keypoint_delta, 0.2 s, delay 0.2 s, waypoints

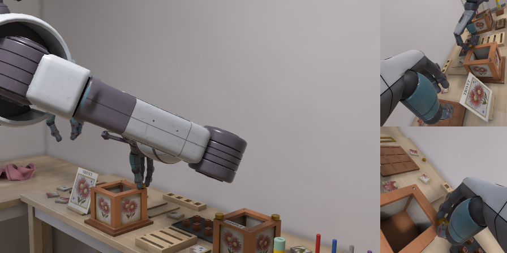R -158 500 1629, 0 100 2, 29 -2 96, 12, tips 21 43 153, 34 74 154, 8 76 154. L -462 381 1822, 17 98 -1, -98 17 7, 36, tips 22 -30 153, 34 -86 155, 9 -86 154. Base. Camera 652, 0 18 98, 100 -2 0

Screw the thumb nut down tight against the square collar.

R496499502498500519513500479t502521492i498487495m500489495 L500500500496500500505499499t500500500i500501500m500500500 B500500500
